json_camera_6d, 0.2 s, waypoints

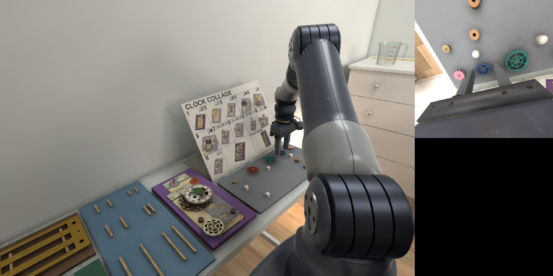R 305 45 964, 8 89 45, -77 34 -54, 46. Base. Camera 537, -7 -89 -46
{"arm": {"position": [0.305, 0.045, 0.964], "rotation": [0.639, 0.305, -0.706, -0.766, 0.345, -0.543], "gripper": 0.046}, "base": [0.000, 0.000, 0.000]}

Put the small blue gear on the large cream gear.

{"arm": {"position": [0.306, 0.052, 0.967], "rotation": [0.639, 0.306, -0.706, -0.766, 0.345, -0.543], "gripper": 0.046}, "base": [0.000, 0.000, 0.000]}
